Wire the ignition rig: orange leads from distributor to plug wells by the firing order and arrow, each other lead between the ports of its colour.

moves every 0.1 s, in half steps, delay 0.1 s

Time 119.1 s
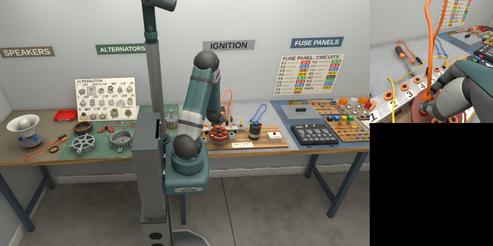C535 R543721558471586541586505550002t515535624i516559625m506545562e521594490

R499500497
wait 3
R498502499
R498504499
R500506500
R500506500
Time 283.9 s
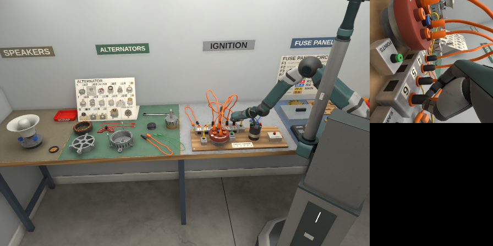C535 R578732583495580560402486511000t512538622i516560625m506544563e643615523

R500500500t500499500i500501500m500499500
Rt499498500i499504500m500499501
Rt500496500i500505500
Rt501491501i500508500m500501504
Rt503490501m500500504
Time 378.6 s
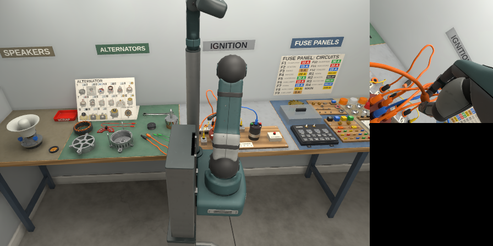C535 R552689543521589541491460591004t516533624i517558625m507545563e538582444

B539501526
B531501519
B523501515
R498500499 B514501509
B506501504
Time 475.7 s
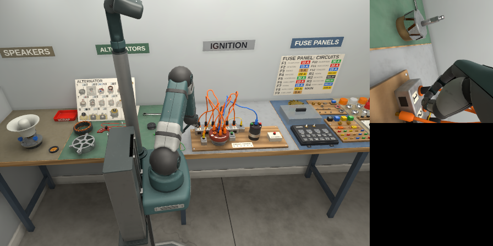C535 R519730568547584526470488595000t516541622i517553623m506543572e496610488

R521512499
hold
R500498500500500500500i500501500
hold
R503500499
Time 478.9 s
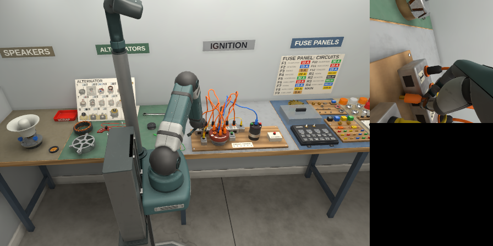C535 R529738570549584523476488596000t516539625i516555626m506544569e501616492

R485474490500498500500m500500497
R479458488501496498500t503533484i507466482m500500497
R478452485501496498500t502526489i505472488m500500497
R484448483503494495500t501519493i504479492m500500497
R488440483508492488500m500501498
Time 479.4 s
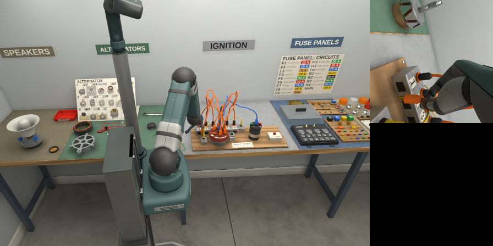C535 R525728567549583525473488595000t516538625i516555626m506544564e499610487

R493434481511492486500
R500434478511492481500
R515446469512494479500t501522492i504478491m500501500
R530462461512498479500t502525490i505475489
R539476457511502481500t502528488i505472487
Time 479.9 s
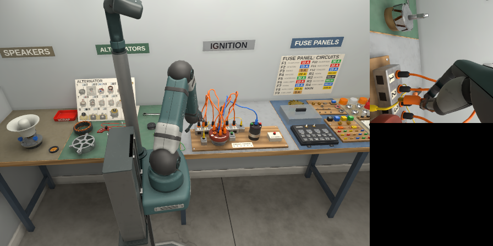C535 R526712560560571537464483592000t516538625i516554626m506545563e496599478

R544488455511504483500t503531486i506468484
R545500462507506486500t503533484i507465482
R543510474503508493500t504536481i508462479
R539516483502508496500
R535516488501508498500
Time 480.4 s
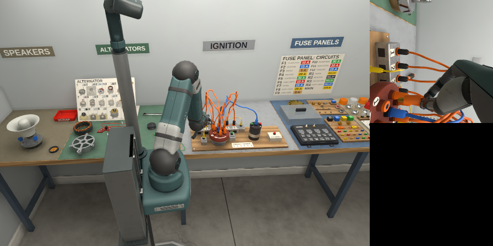C535 R537711551570561538467481592000t516539625i516555626m506545563e500598475

R524512492
R512506494
R504502497
hold
Rt502529487i506469485m500500499
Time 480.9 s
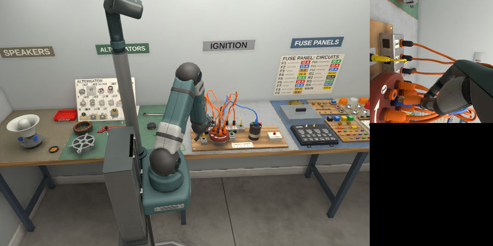C535 R542713550571560536469481593000t516539625i516555626m506545563e503601477

Rt501522491i504476490
Rt501519493i504479492
hold
hold
Rm500500501
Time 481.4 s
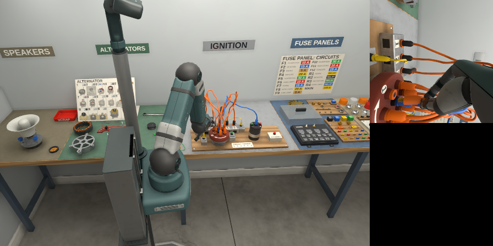C535 R542713550571560536469481593000t516538625i516555626m507545562e503601477

hold
hold
hold
R500500500506504505500
R500502500512506512500
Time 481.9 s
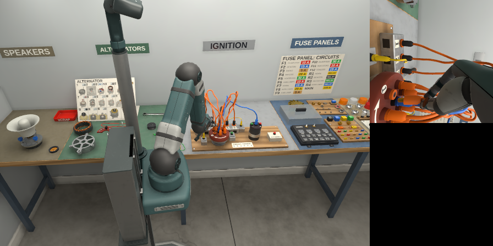C535 R542713550571561536470480593000t516538625i516555626m506545563e503601477

R498506499512506512500
R498508499511506510500
hold
hold
R500500500500500500500
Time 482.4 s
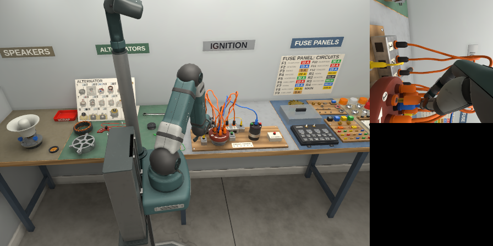C535 R541714550567563538476470592000t516538625i516555626m506545563e504603479

hold
hold
R500502500
R500504500
R500504500
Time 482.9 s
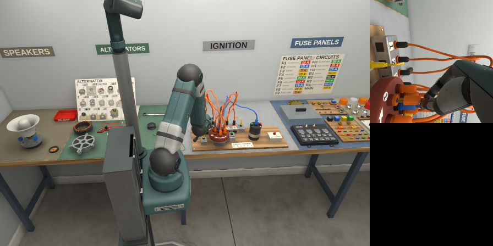C535 R541715550567563538476470592000t516538625i516555626m506545563e505603479

R500504500
R500504500
R499504502
R499504502
R498504499
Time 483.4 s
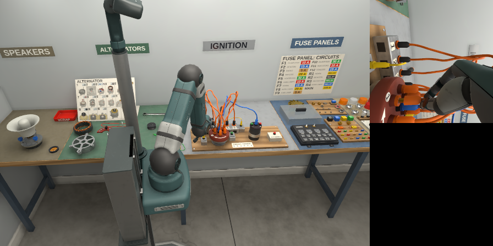C535 R541716550567563538476470592000t516538625i516555626m506545563e505604480

R499504497
R500506496t502523491i505476490
R501506498t502526489i505473488
Rt503529487i506470486
Rt503532485i507467483
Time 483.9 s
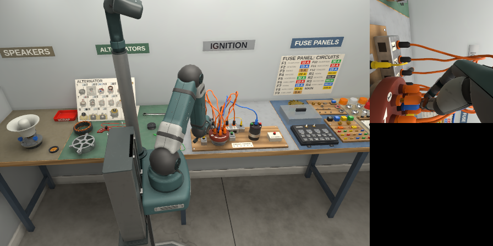C535 R541716550567563538476470592000t516538625i516555626m506545563e505604480

R500504500t504535483i508464481
Rt504536481i508463479
hold
hold
R501506498
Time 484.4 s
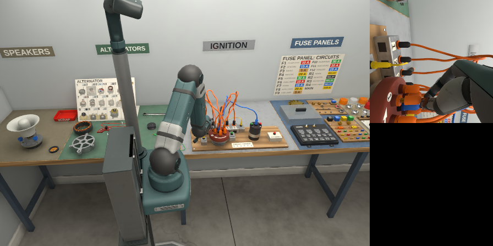C535 R541716550567563538476470592000t516539625i516555626m506545563e505604480

Rt504536482
R501508498
R499508497
R500510496
R500510496
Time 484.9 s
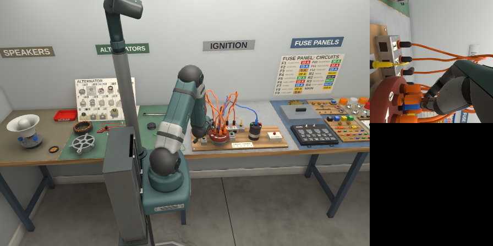C535 R541717550568563538476470592000t516539625i516555627m506545563e505605480

R502510496
R503510499499502502500
R502512501
R500512500
hold
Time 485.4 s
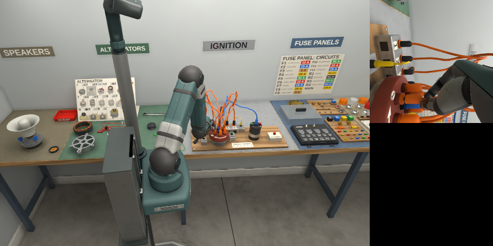C535 R542718549567563538476469592000t516539625i516555627m506545563e506605481

R500512500
hold
hold
R500506500t504535482i508463480
R500500500t502526488i505472487m500499502
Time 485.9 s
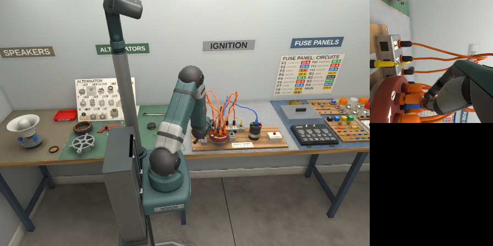C535 R542718549567563538476469592000t516539625i516555627m506545563e506606481

Rt500506496i501493496m500498507
R500504500497500501500t499492499i499508499m500500508
R501506503486502511500t499490500i499510499m500499509
R500506504477504520500t500488501i499511499
R502506505473506525500t500493500i499506499
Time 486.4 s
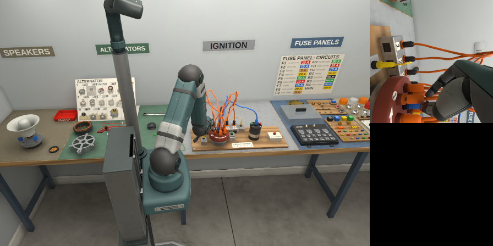C535 R542719550564570533479475594005t515532624i515562625m507544572e505604480

R502506505473506525500t501498500i500502500
R500502504482504514500t500501500i500499501
Ri500499501
hold
R500500500500500500500
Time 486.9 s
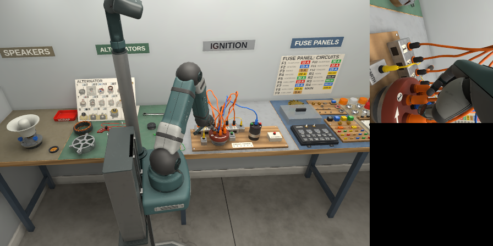C535 R542720550555581519484488598010t515529624i515565626m507543574e504600476

R500500500t500505500i500494500
hold
R499498502t500505500i501494500
Rt500501500i501493500
R500500500i501493500
Rt501508498i501493498
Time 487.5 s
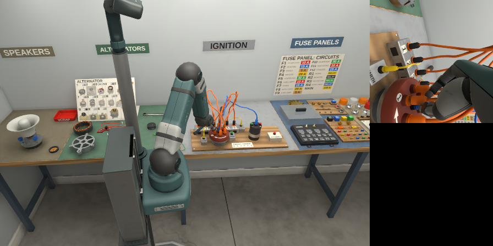C535 R542720550555581519484488598004t515532625i516558626m507543574e504600476

Rt502523492i503480491m500500498
Rt505536483i507468481m500500497
R500502500t506542477i509461474m500500497
R501506498t506542476i509460473m500500497
R499512497m500500497
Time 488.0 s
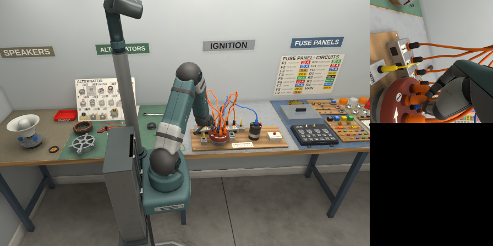C535 R542720550555581519484488598000t515536624i516556625m507543571e504600476

R498516495m500500497
R498520495t507541477m500500497
R498524495
R496528494i510458473m500500497
R499530493
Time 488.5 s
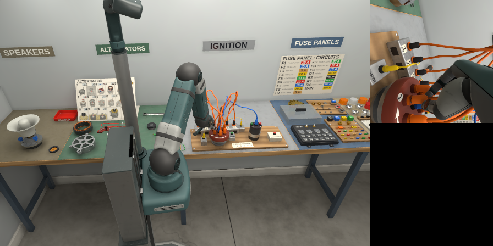C535 R542720550556581520484486598000t512538623i516558626m507543567e504601477

R502534492
R501534489m500501498
hold
R500530491
R498528490t510537478m500501498
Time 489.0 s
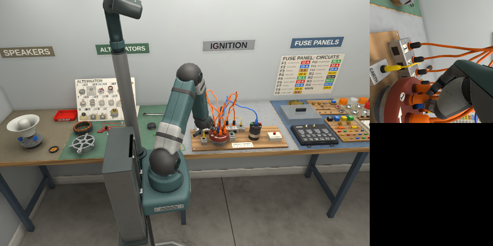C535 R541721550556580521484485598000t511540622i515560626m507545564e504601477

R499528493
R501528494
R501528494
hold
R501528494
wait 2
R502530492
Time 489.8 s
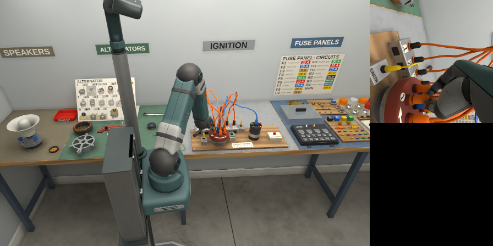C535 R541721550556580521484485598000t511541622i515560626m507545562e504601477

R503530488
hold
R503532488494502504500
hold
R503530488492500503500
hold
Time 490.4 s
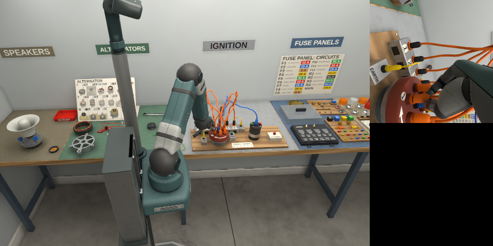C535 R541722549556580521485484598000t511542622i515561626m507545562e505601477

hold
R500516496t509532482i509457476m500499501
R500502500t506515493i505474489m500498504
R500502500t504495501i501496498m500500506
R501504498t503488501i500506499m500499507
